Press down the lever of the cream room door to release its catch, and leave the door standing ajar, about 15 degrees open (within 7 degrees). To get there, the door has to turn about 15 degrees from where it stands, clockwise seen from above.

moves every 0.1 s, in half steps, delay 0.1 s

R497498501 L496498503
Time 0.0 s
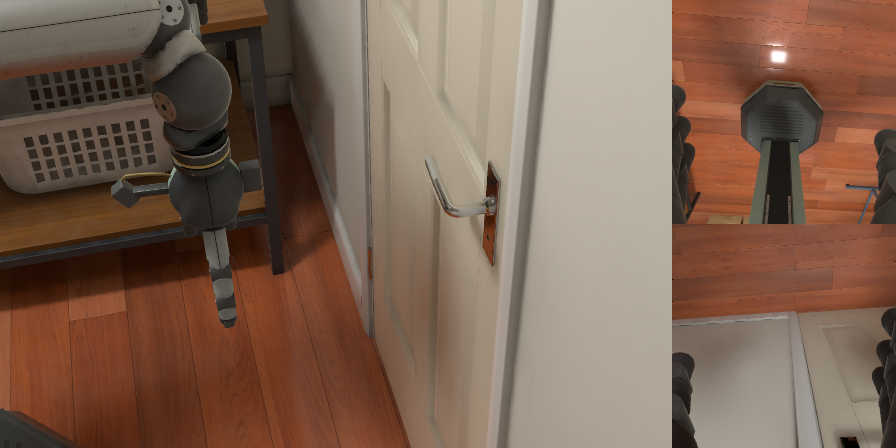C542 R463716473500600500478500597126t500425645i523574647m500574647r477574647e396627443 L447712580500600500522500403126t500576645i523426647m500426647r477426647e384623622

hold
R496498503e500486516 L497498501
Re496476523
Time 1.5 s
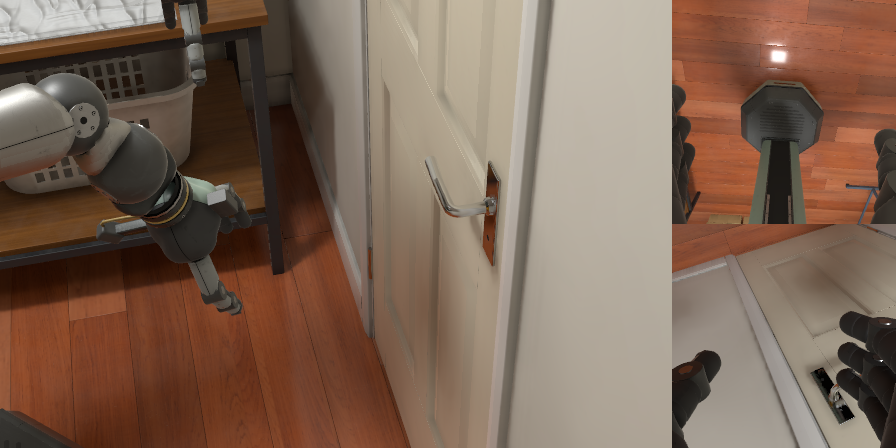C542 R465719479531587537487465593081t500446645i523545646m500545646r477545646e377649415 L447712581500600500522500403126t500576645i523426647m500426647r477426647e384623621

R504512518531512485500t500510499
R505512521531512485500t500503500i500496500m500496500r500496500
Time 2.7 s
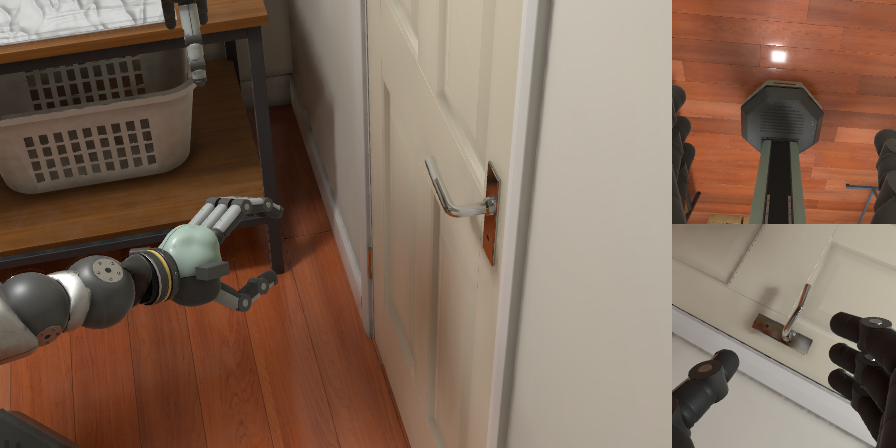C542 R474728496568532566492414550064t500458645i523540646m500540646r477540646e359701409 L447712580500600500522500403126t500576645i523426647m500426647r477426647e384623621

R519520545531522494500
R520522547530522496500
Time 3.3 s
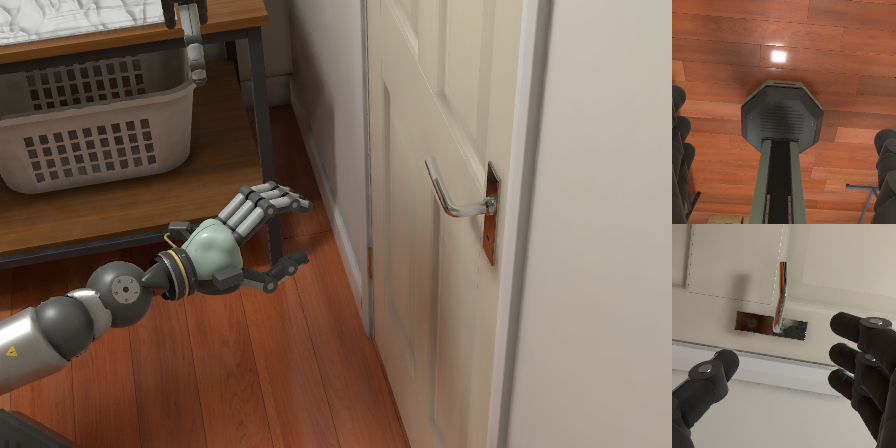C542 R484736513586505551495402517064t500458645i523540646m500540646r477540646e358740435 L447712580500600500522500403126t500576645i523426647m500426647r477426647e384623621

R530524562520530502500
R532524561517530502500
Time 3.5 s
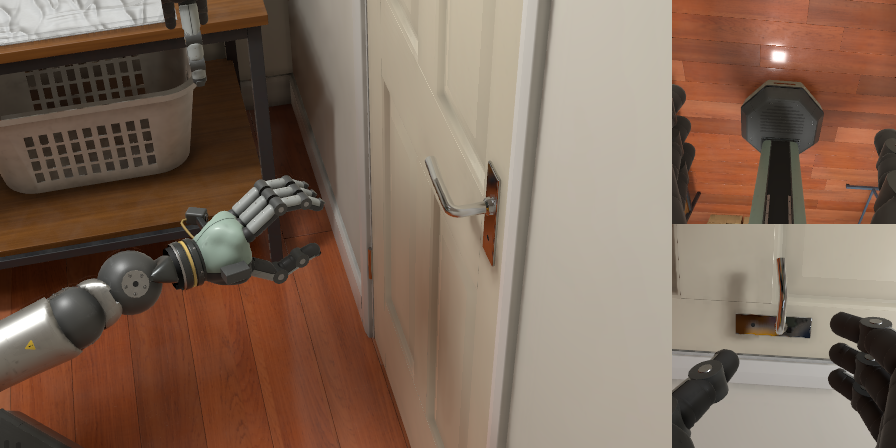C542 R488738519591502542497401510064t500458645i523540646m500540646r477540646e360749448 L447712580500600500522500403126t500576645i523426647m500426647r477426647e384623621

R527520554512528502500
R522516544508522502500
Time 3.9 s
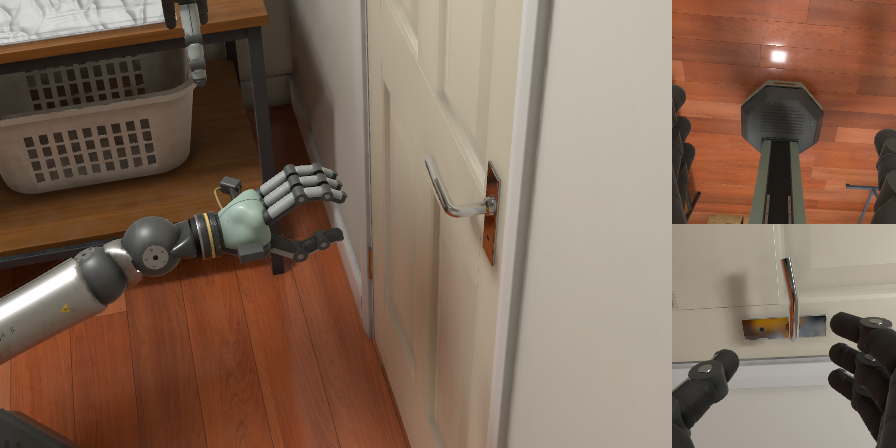C542 R494742529597500525500400501064t500458645i523540646m500540646r477540646e362757468 L447712581500600500522500403126t500576645i523426647m500426647r477426647e384623621

R498500504500502500500
hold
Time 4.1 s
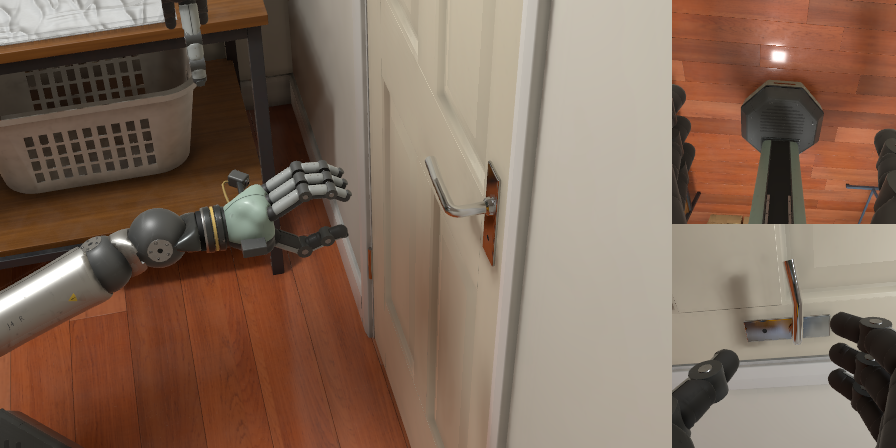C542 R495742531597500523500400500064t500458645i523540646m500540646r477540646e362757469 L447712581500600500522500403126t500576645i523426647m500426647r477426647e384623621

hold
hold
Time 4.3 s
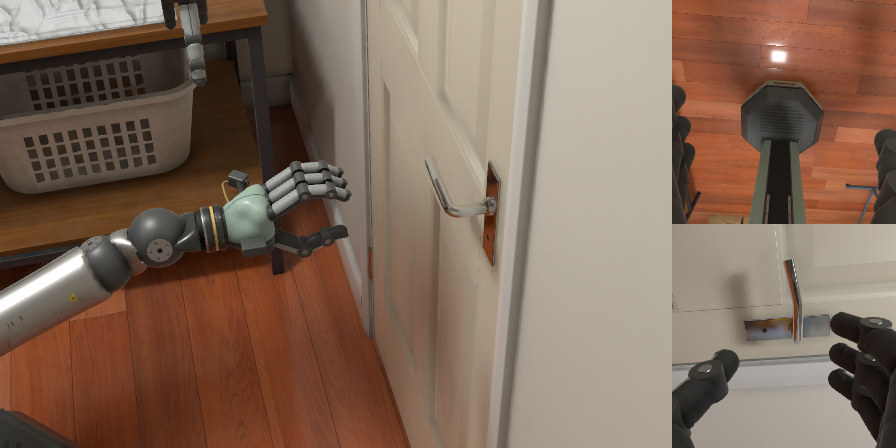C542 R495742530597500523500400500064t500458645i523540646m500540646r477540646e362757469 L447711580500600500522500403126t500576645i523426647m500426647r477426647e384623621

hold
R496496503
hold
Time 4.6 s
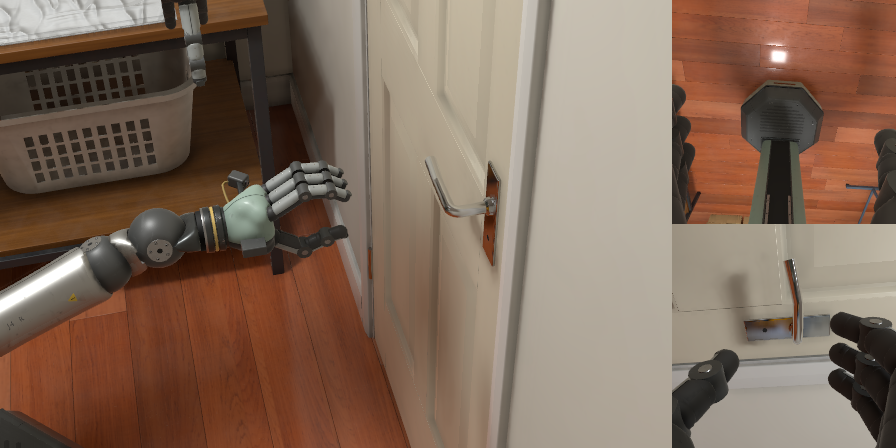C542 R495742530597500523500400500064t500458645i523540646m500540646r477540646e362757469 L447712581500600500522500403126t500576645i523426647m500426647r477426647e384623621

hold
R497496501
hold
R499496502t500501500i500499500m500499500r500499500
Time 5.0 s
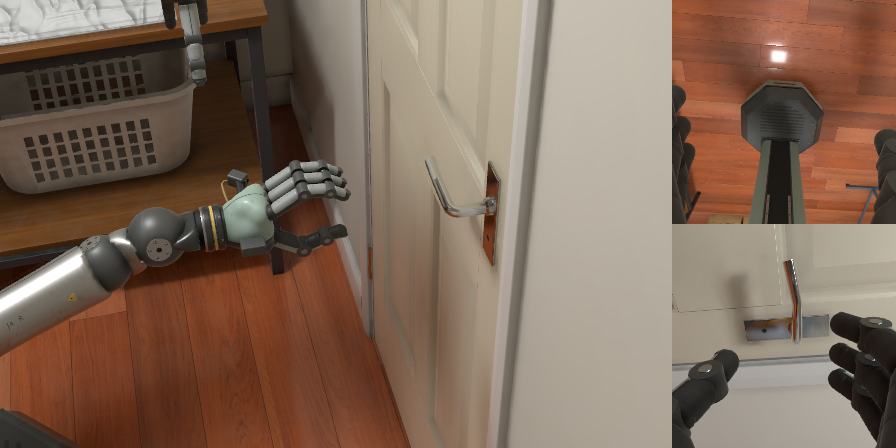C542 R495742531597500523500400500064t500458645i523540646m500540646r477540646e362757469 L447712581500600500522500403126t500576645i523426647m500426647r477426647e384623621

R519494511t500505500i500495500m500495500r500495500
R547490523
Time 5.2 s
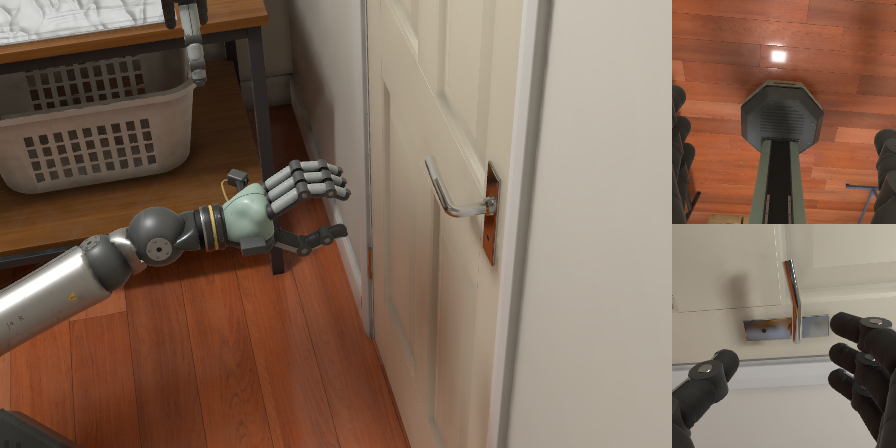C542 R495742531597500523500400500063t500459645i523540646m500540646r477540646e364757470 L447712580500600500522500403126t500576645i523426647m500426647r477426647e384623621

R570486534t500505500i500495500m500495500r500495500
R586486538t500505500i500495500m500495500r500495500
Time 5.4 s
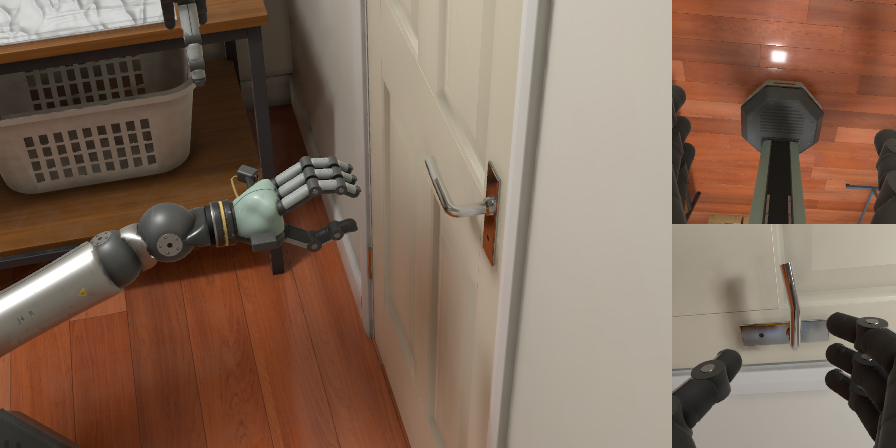C542 R502741534597500523500400500056t500462645i523536647m500536647r477536647e371755475 L447711580500600500522500403126t500576645i523426647m500426647r477426647e384623621

R592488537t500505500i500495500m500495500r500495500
R589490533t500505500i500495500m500495500r500495500
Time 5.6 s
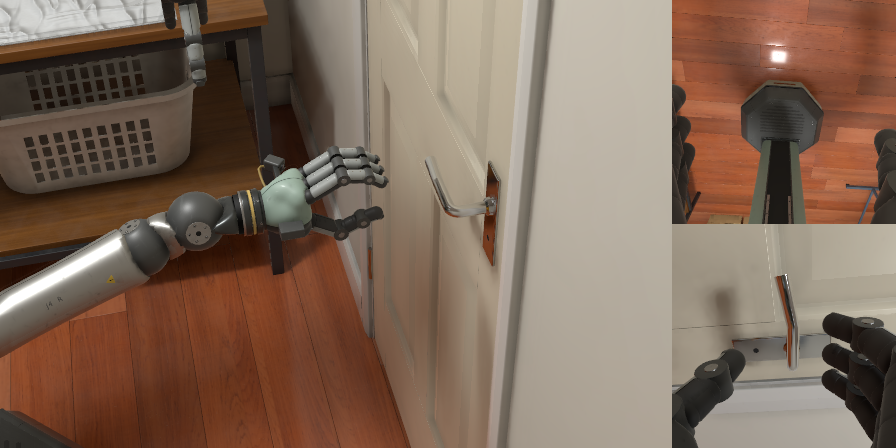C542 R512739538597500523500400500051t500464645i523533647m500533647r477533647e379753481 L447712581500600500522500403126t500576645i523426647m500426647r477426647e384623621

R575492525t500505500i500495500m500495500r500495500
R557494517t500505500i500495500m500495500r500495500
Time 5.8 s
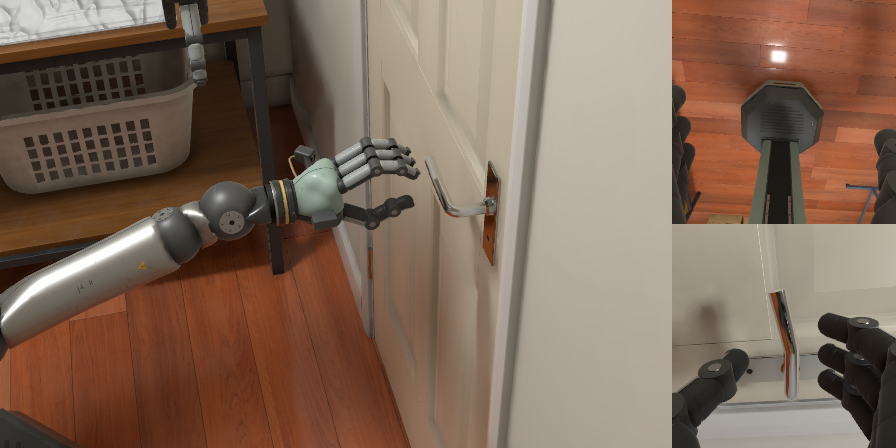C542 R522739541597500523499400500046t500467645i523531647m500531647r477531647e387749486 L447712581500600500522500403126t500576645i523426647m500426647r477426647e384623621

R536498509t500505500i500495500m500495500r500495500
R521498507t500505500i500495500m500495500r500495500
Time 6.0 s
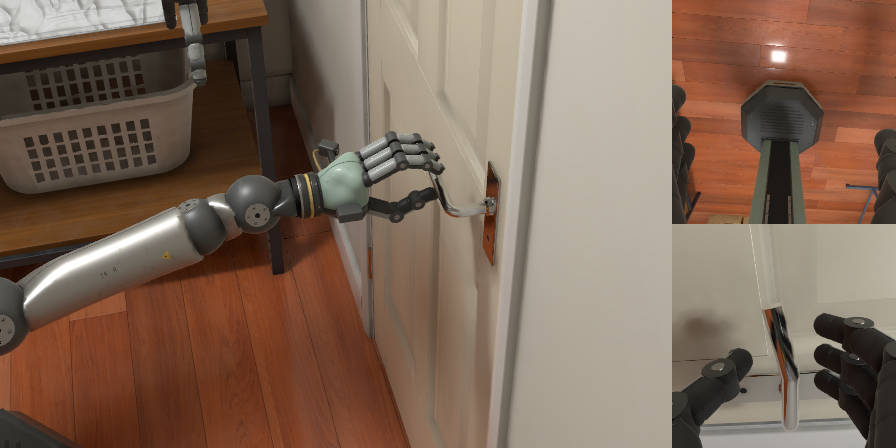C542 R527739542597500523500400500042t500469645i523528647m500528647r477528647e389748488 L447712581500600500522500403126t500576645i523426647m500426647r477426647e384623621

R510500503t500505500i500495500m500495500r500495500
R502502501t500505500i500495500m500495500r500495500
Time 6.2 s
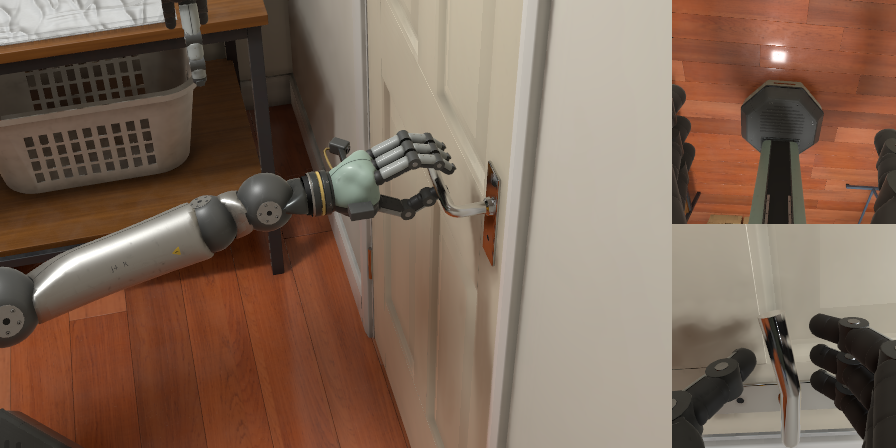C542 R530739543597500523500400500035t500472645i523525647m500525647r477525647e392746489 L447712581500600500522500403126t500576645i523426647m500426647r477426647e384623621

R498502499t500505500i500495500m500495500r500495500
R497502501t500505500i500495500m500495500r500495500
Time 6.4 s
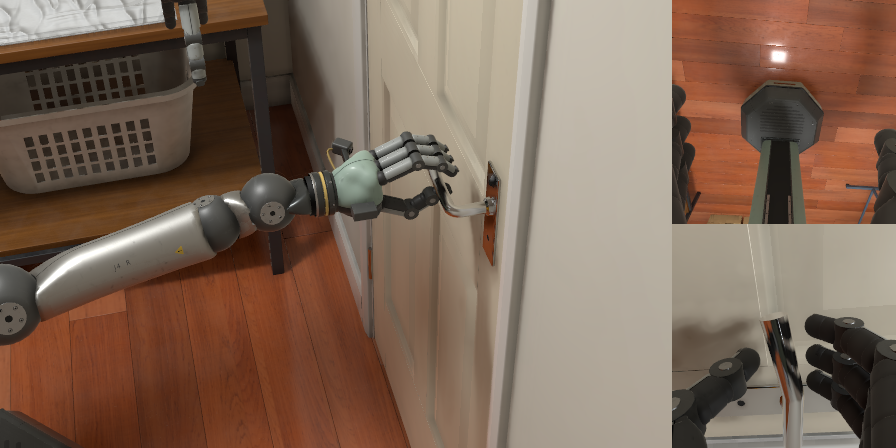C542 R530739543597500523500400500029t500475645i523522647m500522647r477522647e392746489 L447711581500600500522500403126t500576645i523426647m500426647r477426647e384623621

R497504501t500505500i500495500m500495500r500495500
R497504501t500505500i500495500m500495500r500495500
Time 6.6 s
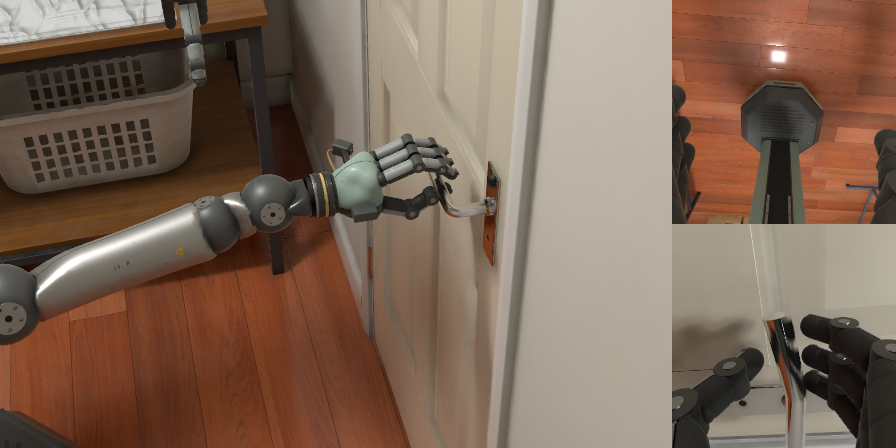C542 R530740543597500523500400500023t500478645i523519647m500519647r477519647e392746490 L447711581500600500522500403126t500576645i523426647m500426647r477426647e384623621

R496508498496500500500t500505500i500495500m500495500r500495500
R496512498488500498500t500505500i500495500m500495500r500495500
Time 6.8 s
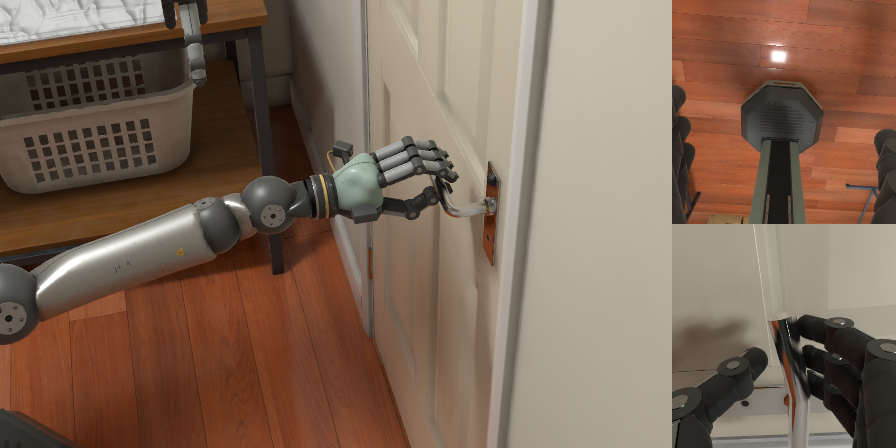C542 R530740543597500523500400501018t500480645i523516647m500516647r477516647e392746490 L447712581500600500522500403126t500576645i523426647m500426647r477426647e384623621

R497518496480500496500t500505500i500498500m500499500r500495500
R498526495472500493500t500505500i500499500r500500499
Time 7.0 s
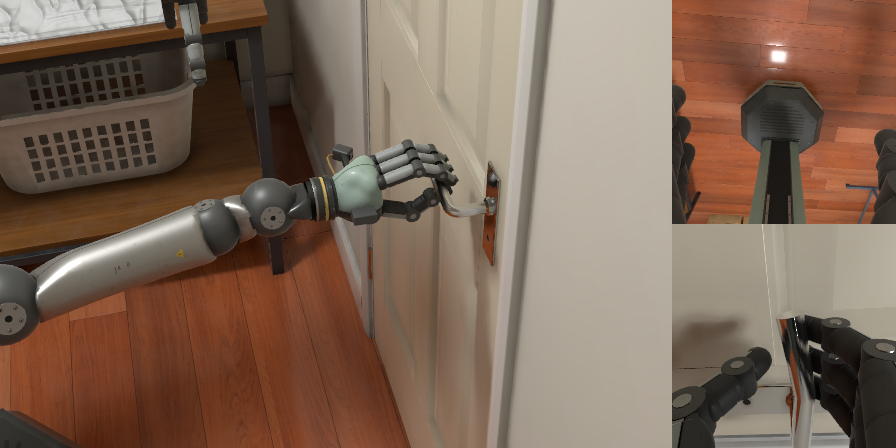C542 R530741543597500523499400504015t500483645i523516647m500516647r477515647e392746489 L447711581500600500522500403126t500576645i523426647m500426647r477426647e384623621

R499532490468500492500t500505500i500498499m500499499r500501499
R498536487465500492500t500505500
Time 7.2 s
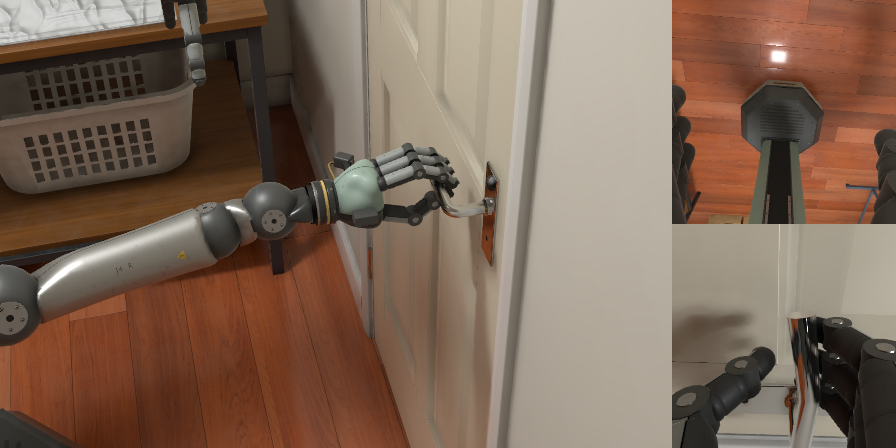C542 R531744542597499523495402517014t500486645i523519648m500517648r477515647e393745488 L447711581500600500522500403126t500576645i523426647m500426647r477426647e384623621

R498536483463500493500t500505500r500499500
R498536478461500492500t500505500i500495498m500497499r500499500
